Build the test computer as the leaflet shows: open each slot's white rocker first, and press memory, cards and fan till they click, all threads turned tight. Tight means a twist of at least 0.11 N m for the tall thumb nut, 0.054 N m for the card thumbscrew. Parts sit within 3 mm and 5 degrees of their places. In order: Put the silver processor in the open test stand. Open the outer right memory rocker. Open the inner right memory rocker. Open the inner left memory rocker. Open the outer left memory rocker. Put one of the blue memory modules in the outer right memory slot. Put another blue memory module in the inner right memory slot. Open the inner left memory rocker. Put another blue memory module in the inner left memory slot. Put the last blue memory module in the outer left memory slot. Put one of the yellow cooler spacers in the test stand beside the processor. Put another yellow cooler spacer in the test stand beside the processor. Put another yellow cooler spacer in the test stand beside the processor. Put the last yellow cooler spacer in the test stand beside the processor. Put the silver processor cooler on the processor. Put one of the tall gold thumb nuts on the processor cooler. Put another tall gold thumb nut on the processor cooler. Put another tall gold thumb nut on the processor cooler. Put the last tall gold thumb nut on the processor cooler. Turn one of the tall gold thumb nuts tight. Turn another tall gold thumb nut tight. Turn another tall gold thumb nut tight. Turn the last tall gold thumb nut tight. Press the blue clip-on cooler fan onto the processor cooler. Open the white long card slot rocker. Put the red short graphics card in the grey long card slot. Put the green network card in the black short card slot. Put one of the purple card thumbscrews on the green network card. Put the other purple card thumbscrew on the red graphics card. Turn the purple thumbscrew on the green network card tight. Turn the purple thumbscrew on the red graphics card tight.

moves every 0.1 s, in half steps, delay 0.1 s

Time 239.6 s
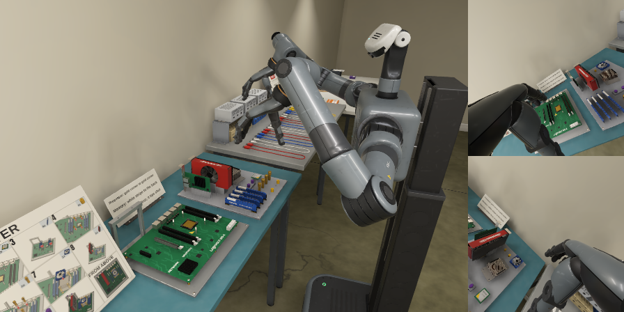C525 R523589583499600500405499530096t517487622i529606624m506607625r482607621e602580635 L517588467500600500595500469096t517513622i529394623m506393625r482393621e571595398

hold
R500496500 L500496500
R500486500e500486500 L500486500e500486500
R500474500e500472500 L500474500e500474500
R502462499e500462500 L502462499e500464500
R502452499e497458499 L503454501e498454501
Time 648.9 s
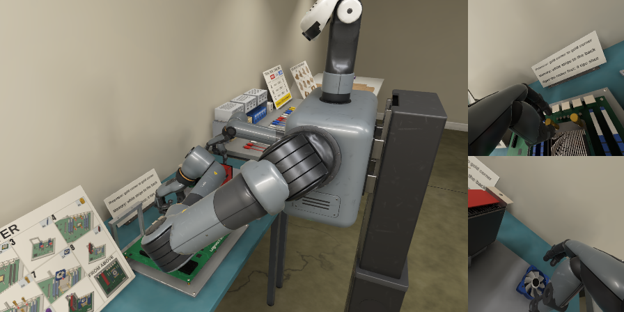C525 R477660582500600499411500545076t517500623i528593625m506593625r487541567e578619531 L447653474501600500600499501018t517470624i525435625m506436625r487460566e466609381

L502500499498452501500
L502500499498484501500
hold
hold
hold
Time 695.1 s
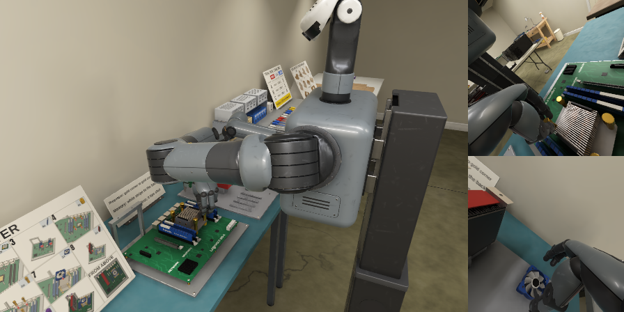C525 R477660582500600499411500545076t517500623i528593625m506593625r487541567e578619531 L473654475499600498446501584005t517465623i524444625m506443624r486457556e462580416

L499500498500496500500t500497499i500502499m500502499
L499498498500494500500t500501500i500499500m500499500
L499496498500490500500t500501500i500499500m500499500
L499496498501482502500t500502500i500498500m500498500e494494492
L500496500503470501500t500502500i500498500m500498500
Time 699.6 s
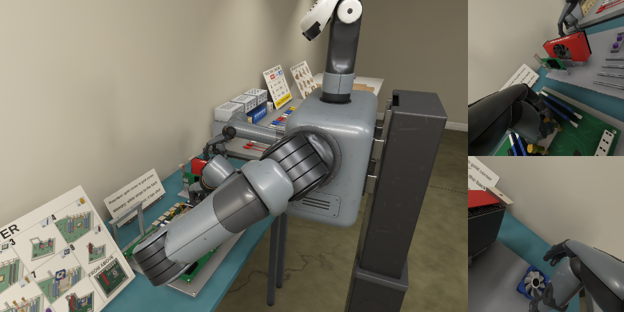C525 R477660582500600499411500545076t517500623i528593625m506593625r487541567e578619531 L474655476499600498554499416005t518465623i524443625m506443624r487460560e465606369

L498502496501600497500i499508497r500499498
L498502496499594498500
L496502497499588498500
L496502497499582498500t500488496r500499498
L494500496499578498500
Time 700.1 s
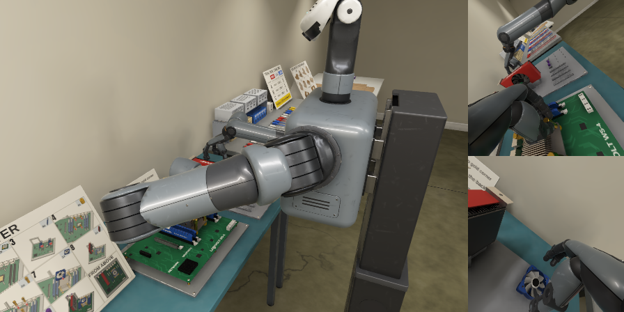C525 R477660582500600499411500545076t517500623i528593625m506593625r487541567e578620531 L474655475499600499468498405005t518465623i524443625m506443624r487459558e454581368

L494500496500580500500e493492546
L495500498500584500500
L496500500499592498500
L496500500497600499500
L496500500497606499500
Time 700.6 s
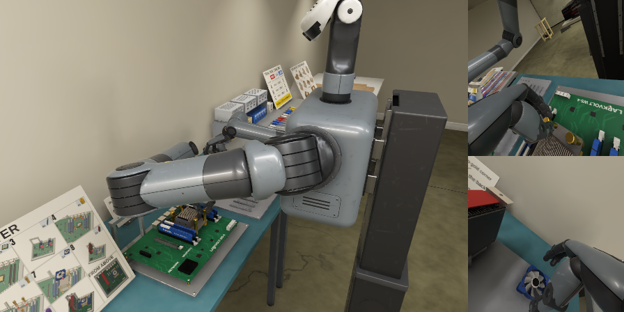C525 R477660582500600499411500545076t517500623i528593625m506593625r487541567e578619531 L473655475499600500409499458005t517464623i524443625m506442624r486458556e452578382

L496500502497608499500
L498500501498608501500e522498600
L498500501498608501500
L498500501498604501500
L498498501498592501500e525488561
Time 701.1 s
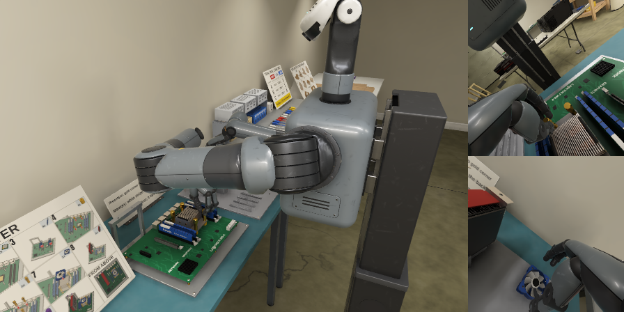C525 R477660582500600499411500545076t517500623i528593625m506593625r487541567e578620531 L473655475500600499416500555005t517464623i524443625m506442624r486458556e457580407

L500498500498572501500
L499498498498538501500
L499498498
hold
hold
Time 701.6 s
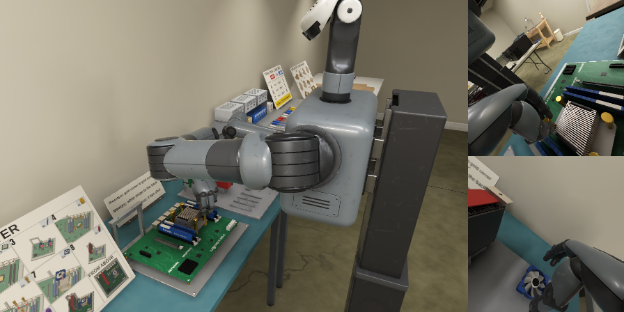C525 R477660582500600499411500545076t517500623i528593625m506593625r487541567e578619531 L473654476500600498447501585005t517465623i524444624m506442624r486458556e461579416

L499498498501496502500t501492497i500505498m500505498
L499498498500494500500t500498500i500501500m500501500
L499498498500492500500t500501500i500499500m500499500
L500496500500490500500t500501500i500498500m500498500
L500496500502482499500t500501500i500498500m500498500
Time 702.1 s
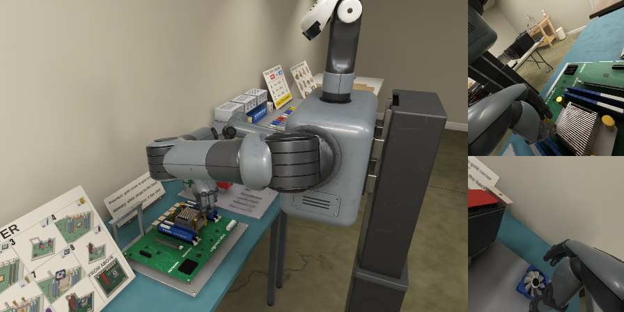C525 R477660582500600499411500545076t517500623i528593625m506593625r487541567e578619531 L472654475499600498443501582008t516467623i524443625m506441625r486458556e461579416

L500496500502470499500t500502500i500497500m500498500
L501496497500440500500t500503500i500497500m500497500e482500464
L501500497500408500500t500502500m500498499
L501500497500394500500i500496500r500501503
L501500497502392499500t500501500m500499500r500501505e473502408
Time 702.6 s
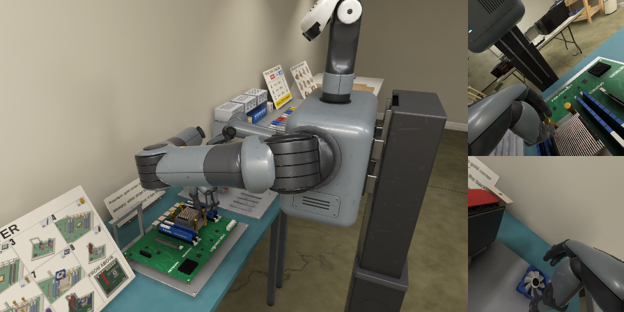C525 R477660582500600499411500545076t517500623i528593625m506593625r487541567e578620531 L473654475499600499408500540015t516469623i525439625m506437624r487458556e458580408

L501500497502392499500r500501505
L503500496502392499500r500501506
L504500498502392499500r500501505e489482405
L502500499501394502500r500500504
L502498499503404501500
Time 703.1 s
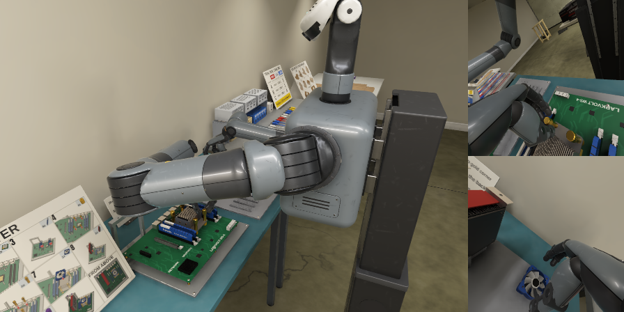C525 R477660582500600499411500545076t517500623i528593625m506593625r487541567e578619531 L473654475499600498418498443017t516470623i525436625m506436624r487460565e452578383

L504498500504416498500r500500501e503488443
L504500500504422498500r500500501e513530445
L505500502502422499500
L504500500503422501500
L503500501503414501500
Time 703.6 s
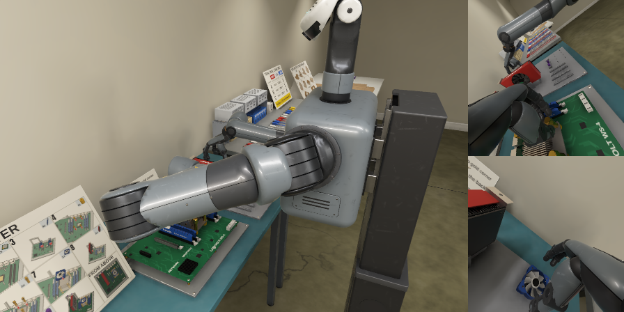C525 R477660582500600499411501545076t517500623i528593625m506593625r487541567e578619531 L473654475500600498482498402017t516470623i525436625m506436624r487460567e454580368

L502500504501402502500
L503498505502394504500
L502498504502392504500
L500500504501392502500
L499500503501390502500e535562585
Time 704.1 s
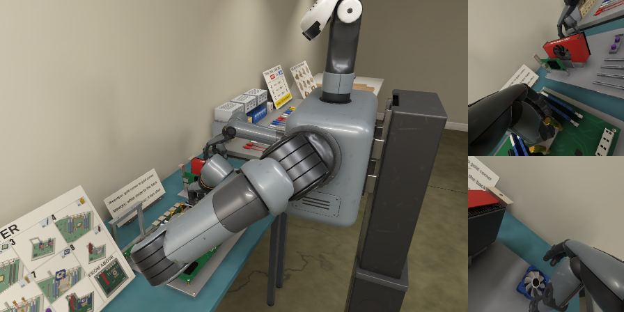C525 R477660582500600499411500545076t517500623i528593625m506593625r487541567e578619531 L474654476500600499569499427017t516470623i525436625m506436624r487459567e464605368

L501498502499398503500
L501498502499412503500e539542581
L503500501499438503500
L502500499499472503500
L500498500
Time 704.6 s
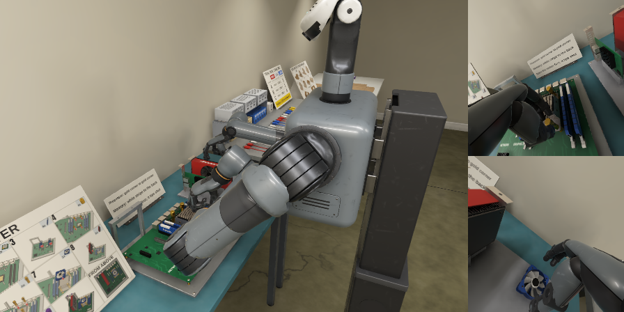C525 R477660582500600499411500545076t517500623i528593625m506593625r487541567e578619531 L474654476500600499600500495017t516470623i525436625m506436624r487459567e474618388

hold
hold
L503502501t500496500i500505500m500505500
L503504501
L500504500500502500500i499505500m500505500
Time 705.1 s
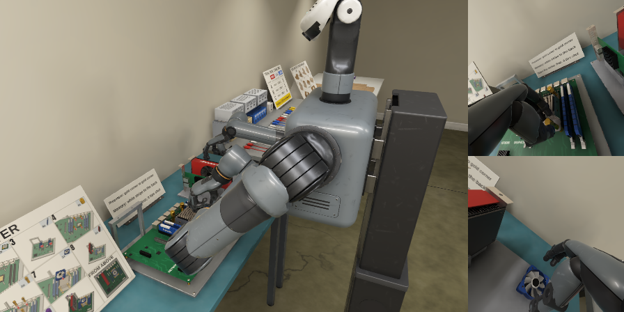C525 R477660582500600499411500545076t517500623i528593625m506593625r487541567e578619531 L474654476499600499600501496013t516468623i525438625m506439625r487459567e475619389

L499504498500504500500t500497500i499506500m500505500
L499502498500506500500t500501500m500505500
L500502500500510500500t501500500i500501500m500501500
L502502499500516500500t501493498i500503498m500502498r500500499
L502500499500528500500t501486496i500505497m500504497r500500497
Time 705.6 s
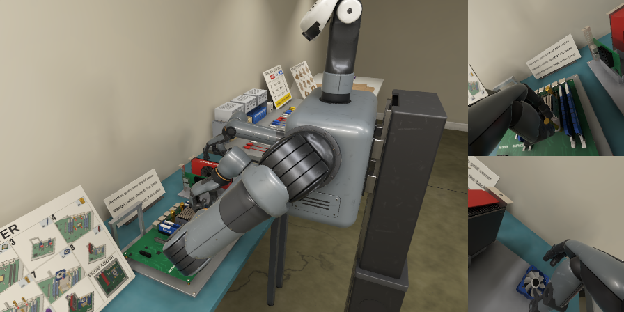C525 R477660582500600499411500545076t517500623i528593625m506593625r487541567e578619531 L474654476499600499599501489009t517468624i524443625m506443625r487459567e474618387

L502500499499560498500t501489497m500504498e464464449
L499500498499592498500i500506498r500500497
L498500496500606500500t501490497m500505498r500500497e453430416
L500500496500608500500t501488496i499507498r500500497
L500500496499606498500t501486495m500506497r500500497
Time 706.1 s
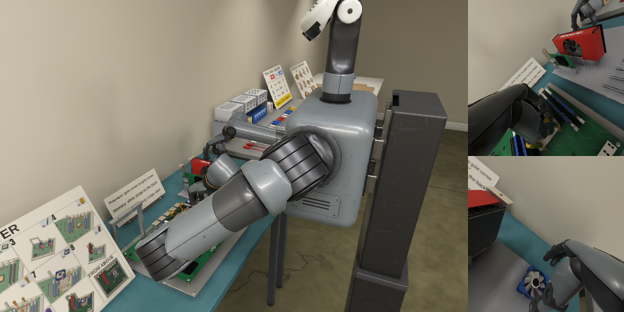C525 R477660582500600499411500545076t517500623i528593625m506593625r487541567e578620531 L474655476499600498567500426006t517465623i524442624m506443624r487459562e465607373

L498500496501606497500i499509497r500500497e464408462
L498500496501600497500t500487496m500507497
L498500496501594497500r500499497
L498500496499586498500
L496500497499576498500
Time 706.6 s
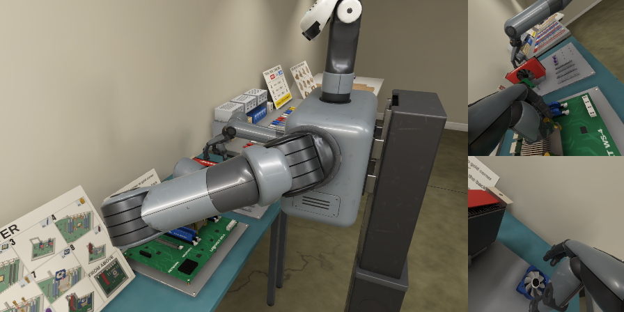C525 R477660582500600499411500545076t517500623i528593625m506593625r487541567e578619531 L474655475499600499479499402005t517465623i524443625m506443624r487459558e455582366

L495500498500570500500r500499499
L495500498498576501500e497510544
L495500498497586499500
L495500498499594498500
L497500499499602498500
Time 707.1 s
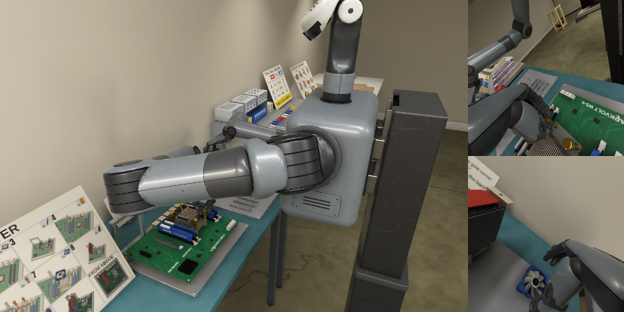C525 R477660582500600499411500545076t517500623i528593625m506593625r487541567e578619531 L473655475499600499418499443005t517464623i524442625m506443625r486458556e452575379

L497500499497608499500
L497500499497608499500e518506600
L497500499498608501500
L497498499498608501500e527486596
L498498501498602501500
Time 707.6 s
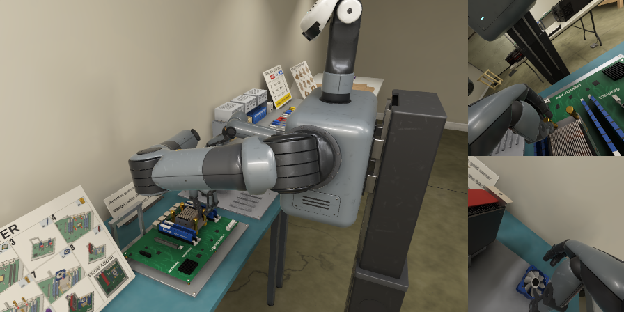C525 R477660582500600499411500545076t517500623i528593625m506593625r487541567e578619531 L473655475500600500408500539005t516465623i524443625m506443625r486458556e456579403

L498498501498590501500e525486561
L497498499500566500500
L499498498500534500500
hold
hold
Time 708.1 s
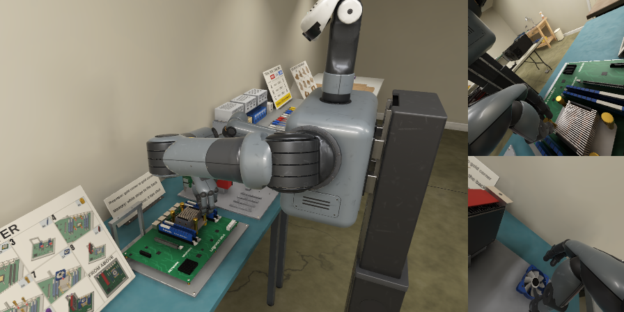C525 R477660582500600499411500545076t517500623i528593625m506593625r487541567e578620531 L473654476500600499446501584005t516465623i524443625m506443625r486458556e461577417

L499498498501496502500t501489496i500506498m500507497
L499498498501494502500t500495499i500502499m500503499
L499498498500492500500t500501500i500499500m500499500
L499496498500488500500i500499500
L499494498500482500500t500501500i500498500m500498500
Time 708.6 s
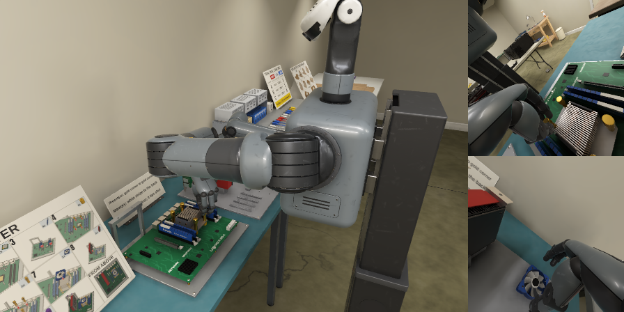C525 R477660582500600499411500545076t517500623i528593625m506593625r487541567e578620531 L473654475499600498443501582008t516467623i524442625m506441625r486458556e461577417

L500496500502470499500t500502500i500497500m500498500
L500498500502438499500t500504500i500496500m500497499e483502466
L501500497500408500500t500503500m500497499
L501500497500394500500i500496500r500501502e471504423
L503500496502392499500t501500500r500501504
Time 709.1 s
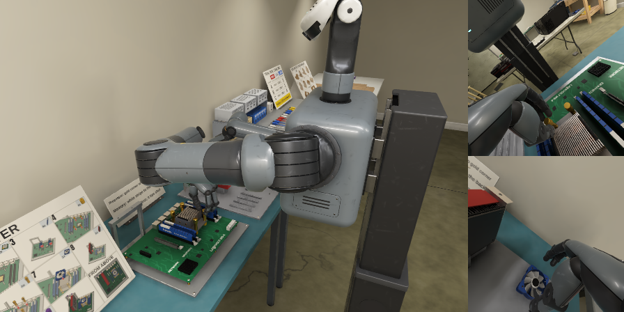C525 R477660582500600499411501545076t517500623i528593625m506593625r487541567e578619531 L472654475499600499409500540016t516470623i525438625m506437624r486458556e457577409

L504498498502392499500t501500500r500502506e476492400
L504500498502392499500r500501506
L502500499502392499500r500501505e488472406
L502500499502394499500r500500504
L503498501502412499500e495448449
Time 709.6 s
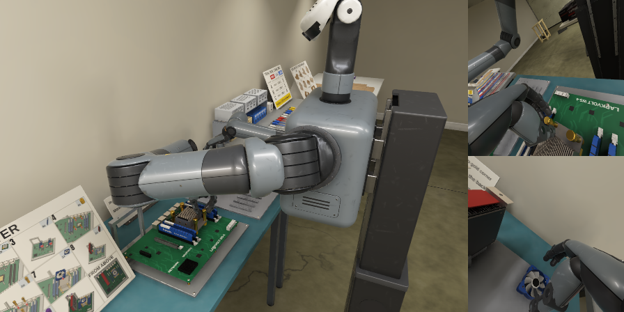C525 R477660582500600499411500545076t517500623i528593625m506593625r487541567e578619531 L472654475498600498417497444018t517470623i525436625m506436624r487460564e452574384

L504498500502430499500
L503500501503440501500
L504500500503442501500
L506498499502440499500
L506500499504438498500
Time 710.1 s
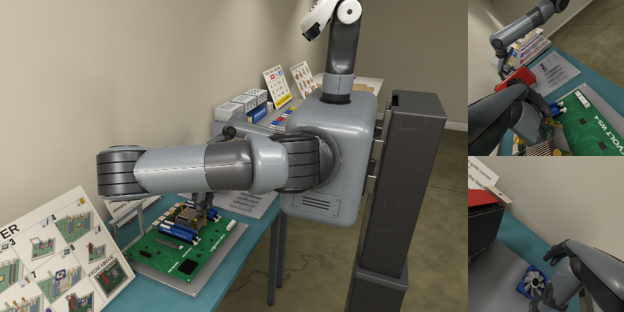C525 R477660582500600499411500545076t517500623i528593625m506593625r487541567e578620531 L473654475499600497468497405018t517470623i525436625m506436624r487460566e451566375

L503500501503436501500
L501502502501420502500
L502500504501402502500e528596498
L502500504503392501500
L502498504501392502500e527584551
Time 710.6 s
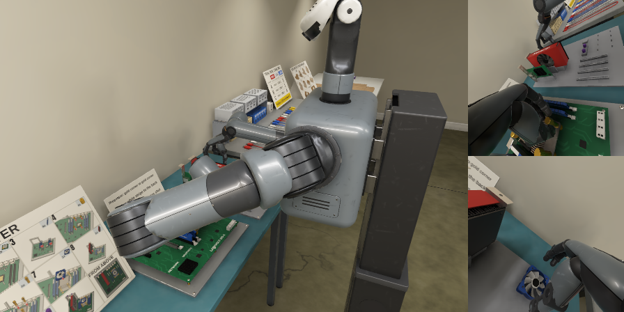C525 R477660582500600499411500545076t517500623i528593625m506593625r487541567e578619531 L474654475500600498542498409018t517470623i525436625m506436624r487460566e456588367

L499500503499392503500
L499500503499394503500e537572584
L501500502499404503500
L503500501499420503500
L502500499498452501500
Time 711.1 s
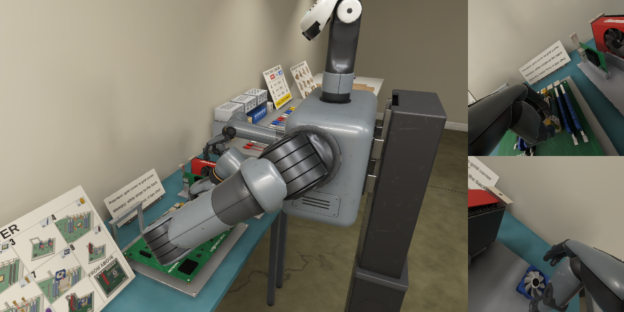C525 R477660582500600499411501545076t517500623i528593625m506593625r487541567e578619531 L473653476500600500598500482018t517470623i525436625m506436624r487460566e466608384

L502500499
L502502499498498501500
hold
hold
Le516520497
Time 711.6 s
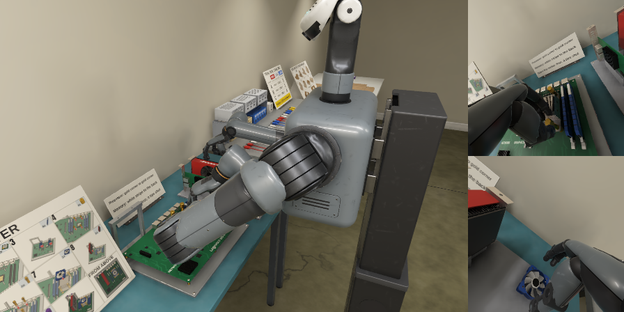C525 R477660582500600499411500545076t517500623i528593625m506593625r487541567e578619531 L474654476499600499600501496018t517470623i525436625m506436624r487460566e469612390

Le543548492
L499500498e559560493
Le564556495
Le571552499
Le574548502
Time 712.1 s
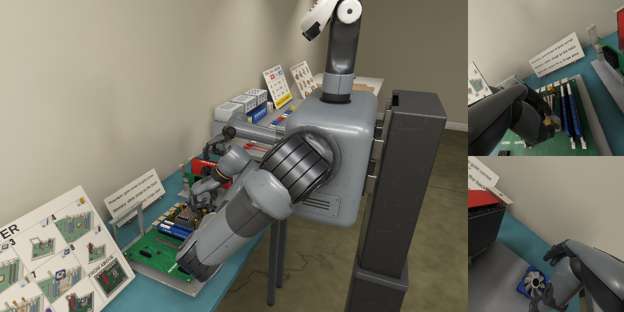C525 R477660582500600499411500545076t517500623i528593625m506593625r487541567e578620531 L474653476500600499600500496018t517470623i525436625m506436624r487460566e481624388

Le573542504
L499502498e560530504
Le530514503
hold
hold
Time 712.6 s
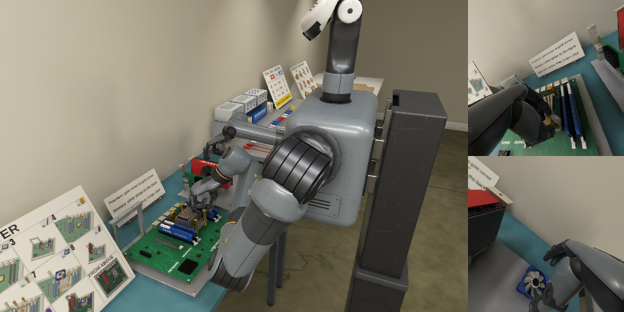C525 R477660582500600499411500545076t517500623i528593625m506593625r487541567e578619531 L474654476500600499600500496018t517470623i525436625m506436624r487460566e497633389

Li500501500m500501500
L503502501t500496500i500505500m500505500
hold
L501502502500504500500t500496500i500505500m500505500
L500502500500506500500t500501500i500505500m500505500
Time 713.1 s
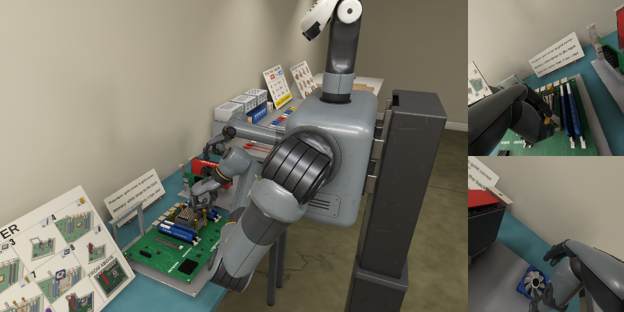C525 R477660582500600499411500545076t517500623i528593625m506593625r487541567e578619531 L474654476499600499600501495011t517467624i525440625m506440625r487460566e497633389

L499500498500510500500i500505500m500505500
L499500498500516500500t500499500i500501500m500501500
L502500499500528500500t501492498i500503498m500502498
L502500499500560500500t501486496i500505497m500504497r500500497
L501500497500592500500t501486496i499507497m500505497e445470415
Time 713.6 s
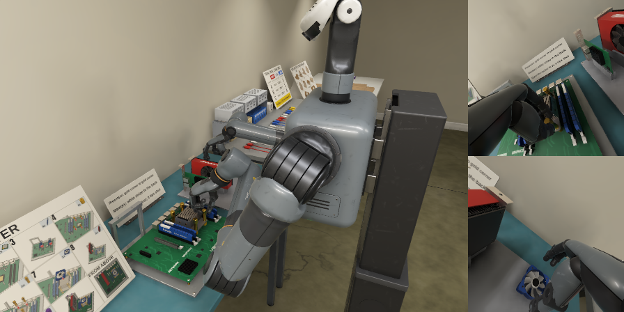C525 R477660582500600499411500545076t517500623i528593625m506593625r487541567e578619531 L474654476499600498597500475007t517467623i524442625m506443624r487460566e494632385

L501500497502606499500r500500497
L501500497501608497500t501486495i499508497m500506497r500500497
L498500496499608498500e433432435
L498500496499606498500t501487496r500500497
L498500496501606497500r500500497
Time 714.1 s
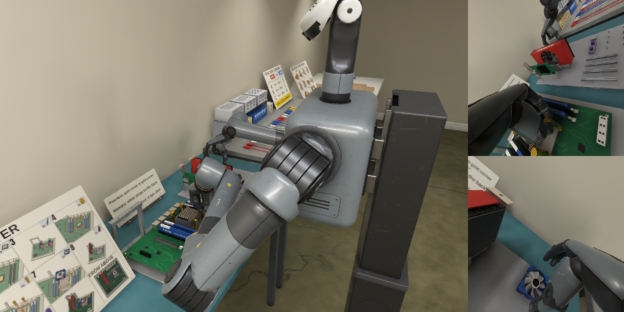C525 R477660582500600499411500545076t517500623i528593625m506593624r487541567e578619531 L474655476499600498532499405005t517465623i524442624m506443624r487460561e478620365

L498500496501608497500
L496502495499606498500r500499498
L496502495499606498500e451440550
L496500497499608498500
L496500497499608498500r500499499
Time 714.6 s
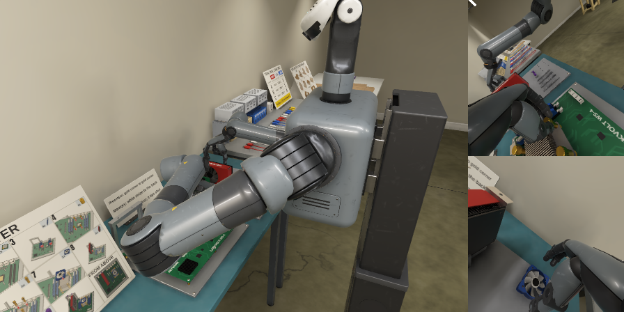C525 R477660582500600499411500545076t517500623i528593625m506593625r487541567e578619531 L474655475499600499437498422005t517464623i524442624m506443624r487459558e461599368

L496500497499608498500
L497500499497608499500
L497500499497608499500
L497500499497608499500
L497500499498608501500
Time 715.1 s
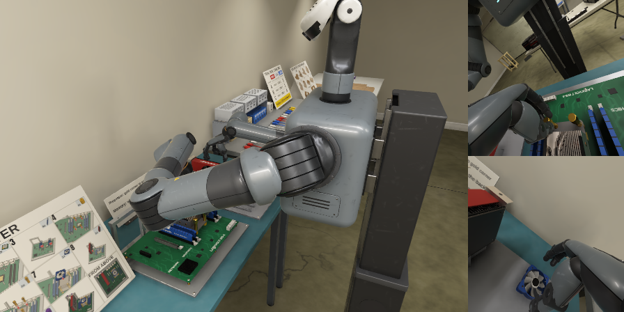C525 R477660582500600499411500545076t517500623i528593625m506593625r487541567e578619531 L473655475500600499401500513005t516464623i524442624m506443624r487458557e458594393

L497498499498606501500e512452588
L497498499498592501500e506430575
L499498498500574500500e505432560
L499498498500544500500
hold
